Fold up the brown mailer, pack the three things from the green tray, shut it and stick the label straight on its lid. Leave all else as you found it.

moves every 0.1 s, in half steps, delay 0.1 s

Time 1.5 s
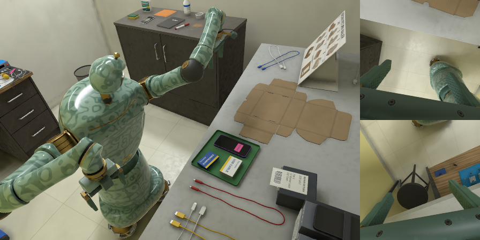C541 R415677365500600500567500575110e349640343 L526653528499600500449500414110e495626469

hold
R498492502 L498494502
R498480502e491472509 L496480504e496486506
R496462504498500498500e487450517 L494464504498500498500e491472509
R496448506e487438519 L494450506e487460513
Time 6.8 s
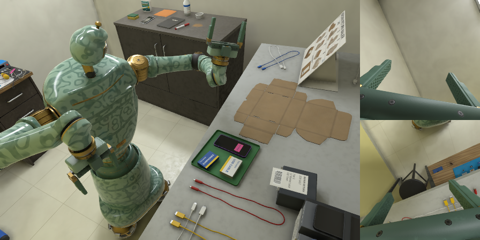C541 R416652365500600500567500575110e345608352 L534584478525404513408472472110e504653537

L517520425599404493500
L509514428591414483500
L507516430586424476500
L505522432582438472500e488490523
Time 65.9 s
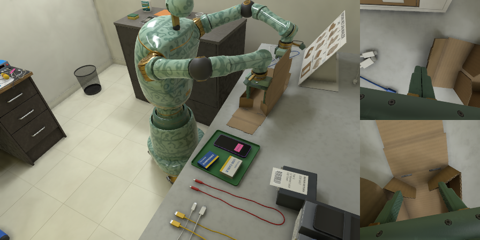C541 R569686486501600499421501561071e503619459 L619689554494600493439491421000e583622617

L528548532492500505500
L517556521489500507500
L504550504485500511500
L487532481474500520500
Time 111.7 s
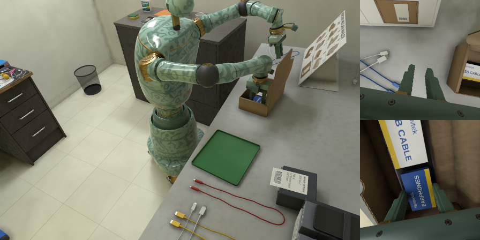C541 R573698495500600500579500438053e510630463 L616669554521597484438500421023e581625631

hold
hold
R500498500
hold
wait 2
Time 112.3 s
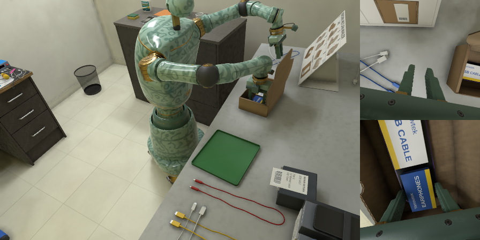C541 R573698495500600500579500438058e510630463 L616669554521597484438500421023e581625631

R498466500 L499472488502510500500
R498432500500500500472 L500444474506528500508
R494402496 L497428456510560499500
R489388487 L494428441514590497500
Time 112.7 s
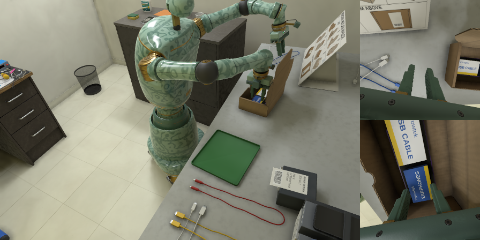C541 R573688495500600500579500438030e509626463 L616662551518597484427502432031e582622628

R478386470498500500500 L489438425516606497500
R469392456494500500500 L488452413514610497500
R470398440492500501500 L492468411508610499500
R479404428492500501500 L501480424504606498500
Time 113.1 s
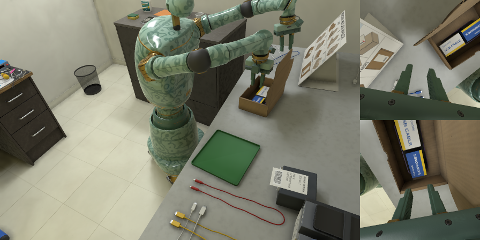C541 R568664488501600497579497438030e502612461 L614650534506599484400507504031e582619607

R500418416492500501500 L520500449502590498500
R521440407490500501500 L530516474500566496500
R532474422 L523516492500536496500
R534506444494500500500
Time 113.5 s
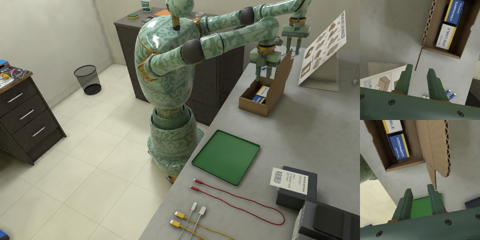C541 R570649469501600492579494438030e498602463 L618650524496599485420506560031e577621586

R520514469494500500500
hold
L500498502
hold
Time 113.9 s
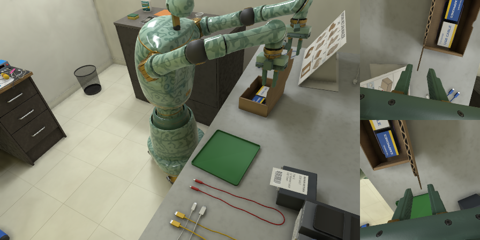C541 R573651464500599489579493439030e501604465 L619651524497599485421507561031e577621585

R500504500 L500502500
R502520500 L502520500500500502500
R502536498498500500500 L504538498500502504500
R502540496 L502542496
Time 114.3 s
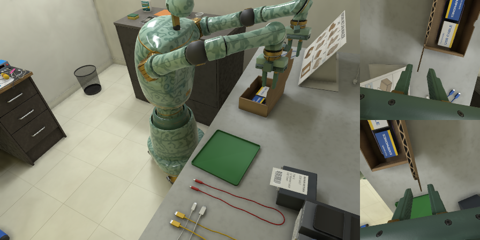C541 R573654464500599489579493439030e501605465 L619654524496599485421506561031e577622585

R500532496500500500484 L498534496500500500484
R498518500 L496518498
R498506502500500500484 L498506500500500500486
hold
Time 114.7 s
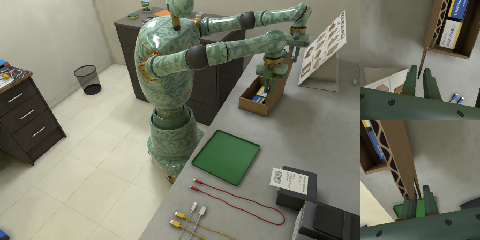C541 R574660463500599488579493439003e502609463 L619660523496599485422506562003e578627585

R498502502500506500500 L498500502500494500500
R491500507500532498500 L490500505498468502500
R485500517502560496500 L479500511498440502500
R484500525504582496500 L471498510496418504500
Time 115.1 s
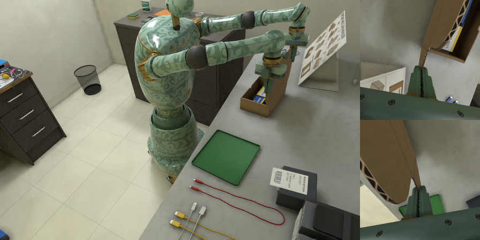C541 R572660464499599489568493427002e501609463 L618660524498599484412506548002e579627588

R488498531504596496500 L466498506496404506500e510478551
R491496537504602496500 L460496499496398506500
R493496542506602498500 L458496495496400506500
R499498542506600500500 L461498489496402506500
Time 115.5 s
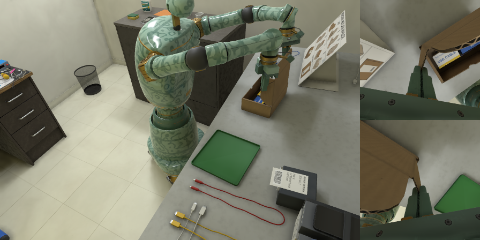C541 R570660471497600495504495400002e501609461 L611660525508598483402504478002e582624600

R505500540506598502500 L463500485496404506500
R503502536506586500500 L465502487496414504500
R498508534504570496500 L466506494492430499500
R486514529493542483500 L470514506483458487500
